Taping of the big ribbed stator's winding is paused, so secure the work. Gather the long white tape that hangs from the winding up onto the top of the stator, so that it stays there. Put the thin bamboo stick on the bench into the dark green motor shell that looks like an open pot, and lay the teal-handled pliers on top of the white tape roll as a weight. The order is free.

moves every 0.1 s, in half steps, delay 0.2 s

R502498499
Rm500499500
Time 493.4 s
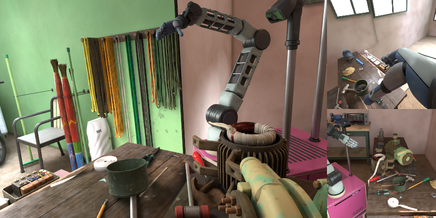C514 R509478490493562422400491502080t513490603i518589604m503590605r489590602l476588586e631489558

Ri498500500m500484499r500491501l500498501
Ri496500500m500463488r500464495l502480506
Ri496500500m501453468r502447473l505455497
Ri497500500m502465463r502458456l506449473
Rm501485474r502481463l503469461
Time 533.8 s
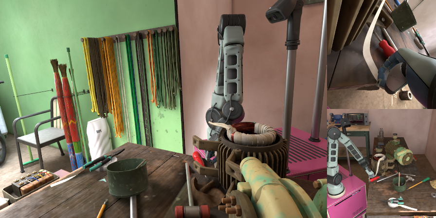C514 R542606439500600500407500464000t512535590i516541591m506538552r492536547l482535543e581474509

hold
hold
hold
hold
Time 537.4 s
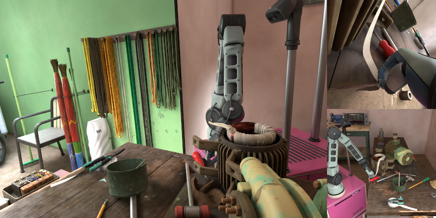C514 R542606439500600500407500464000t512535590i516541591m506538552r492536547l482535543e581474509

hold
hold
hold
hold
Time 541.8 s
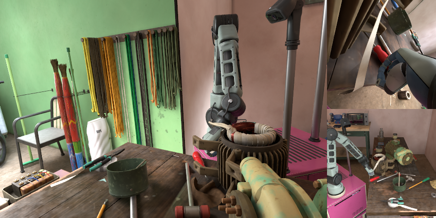C514 R542599439500600500407500464000t513534590i517543591m506537557r492535551l482533546e576472517

hold
hold
hold
hold
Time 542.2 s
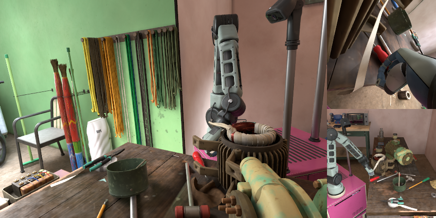C514 R542599439500600500407500464000t513534590i517543591m506537557r492535551l482533546e576472517

hold
hold
hold
hold
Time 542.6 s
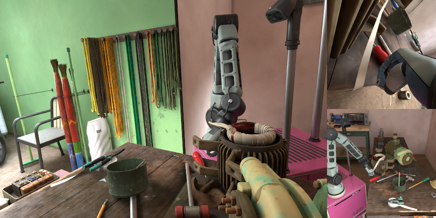C514 R542599439500600500407500464000t513534590i517543591m506537557r492535551l482533546e576472517

hold
hold
hold
hold
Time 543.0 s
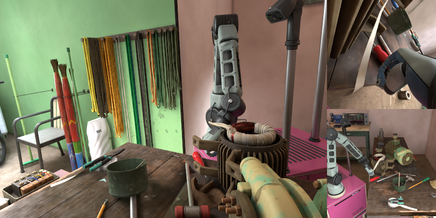C514 R542599439500600500407500464000t513534590i517543591m506537557r492535551l482533546e576472517

hold
hold
hold
hold
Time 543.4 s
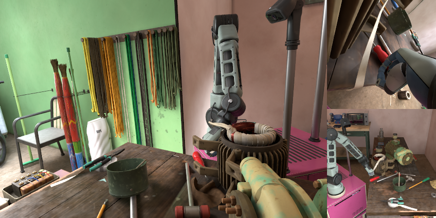C514 R542599439500600500407500464000t513534590i517543591m506537557r492535551l482533546e576472517

hold
hold
hold
hold
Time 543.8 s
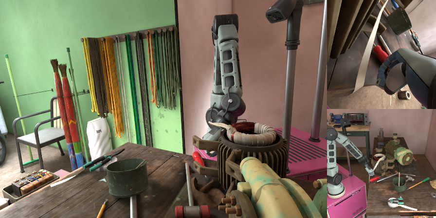C514 R542599439500600500407500464000t513534590i517543591m506537557r492535551l482533546e576472517

hold
hold
hold
hold
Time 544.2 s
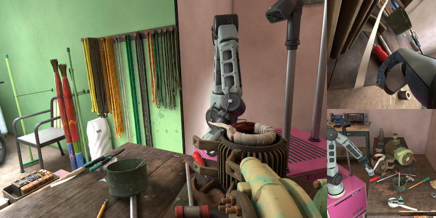C514 R542599439500600500407500464000t513534590i517543591m506537557r492535551l482533546e576472517

hold
hold
hold
hold
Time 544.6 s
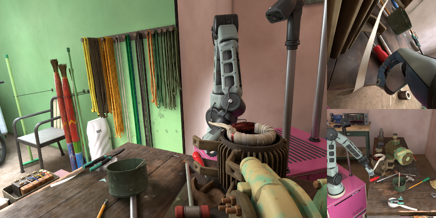C514 R542599439500600500407500464000t513534590i517543591m506537557r492535551l482533546e576472517

hold
hold
hold
hold
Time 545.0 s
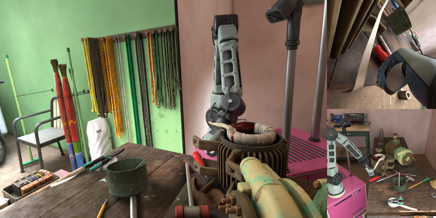C514 R542599439500600500407500464000t513534590i517543591m506537557r492535551l482533546e576472517

hold
hold
hold
hold
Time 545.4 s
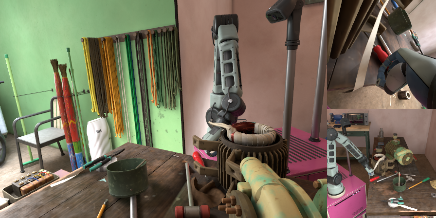C514 R542599439500600500407500464000t513534590i517543591m506537557r492535551l482533546e576472517

hold
hold
hold
hold
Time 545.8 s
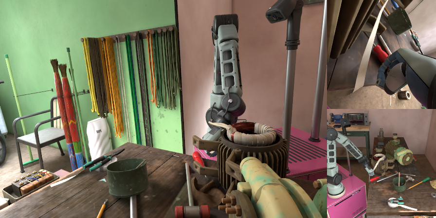C514 R542599439500600500407500464000t513534590i517543591m506537557r492535551l482533546e576472517

hold
hold
hold
hold
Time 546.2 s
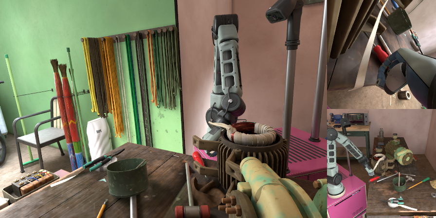C514 R542599439500600500407500464000t513534590i517543591m506537557r492535551l482533546e576472517

hold
hold
hold
hold
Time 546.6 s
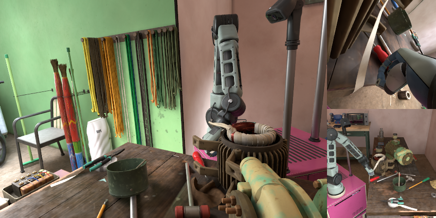C514 R542599439500600500407500464000t513534590i517543591m506537557r492535551l482533546e576472517

hold
hold
hold
hold
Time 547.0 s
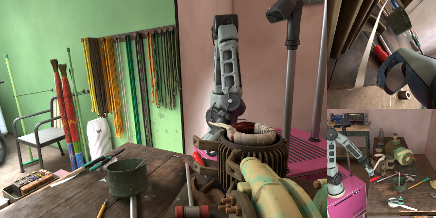C514 R542599439500600500407500464000t513534590i517543591m506537557r492535551l482533546e576472517

hold
hold
hold
hold
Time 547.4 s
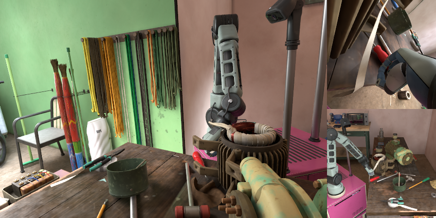C514 R542599439500600500407500464000t513534590i517543591m506537557r492535551l482533546e576472517

hold
hold
Ri500498499
hold
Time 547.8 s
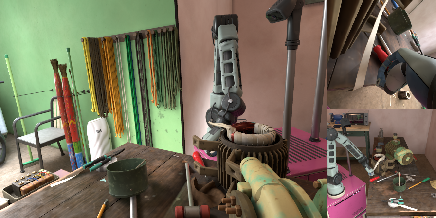C514 R542599439500600500407500464000t513534590i517543591m506537557r492535551l482533546e576472517

hold
hold
hold
hold
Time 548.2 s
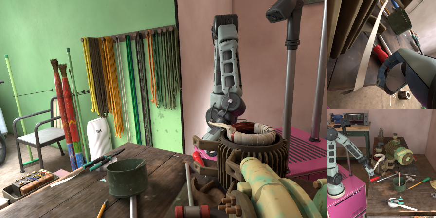C514 R542599439500600500407500464000t513534590i517543591m506537557r492535551l482533546e576472517

hold
hold
hold
hold
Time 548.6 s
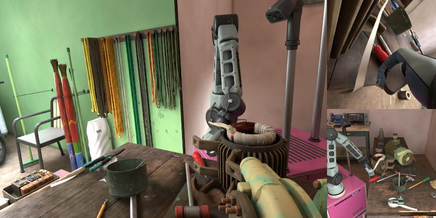C514 R542599439500600500407500464000t513534590i517543591m506537557r492535551l482533546e576472517

hold
hold
hold
hold
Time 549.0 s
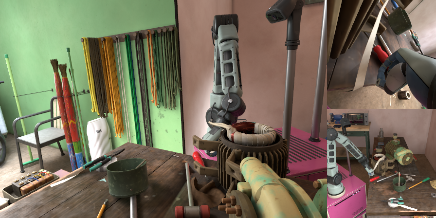C514 R542599439500600500407500464000t513534590i517543591m506537557r492535551l482533546e576472517

hold
hold
hold
hold
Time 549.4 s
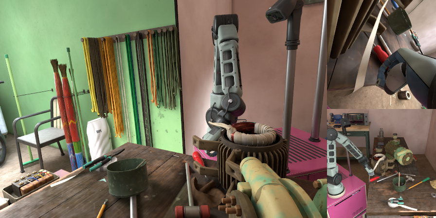C514 R542599439500600500407500464000t513534590i517543591m506537557r492535551l482533546e576472517

hold
hold
hold
hold
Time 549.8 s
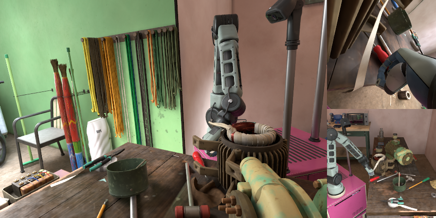C514 R542599439500600500407500464000t513534590i517543591m506537557r492535551l482533546e576472517

R502498499501494494500t501501500i500499500
R502496496503488486500t501496501i500505501m500499502r500499501l500500501
R502496496505482479500t501489501i499513501m500499504r500500502l500500502
R503496498508478476500t500487500i498515500m499500505r500500502l500500503
R505496497506478474500t500490500i498511500r500500502
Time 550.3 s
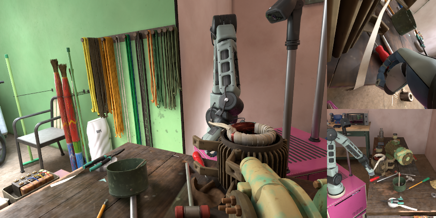C514 R542599439507600502409507458000t514532590i516545591m506537558r492535552l482533546e575472518

R505496497506478474500m500500502r500500502
R502496496505476472500l500500501
R502496496503476472500r500500501
R505496497498478472500i500499500r500499501
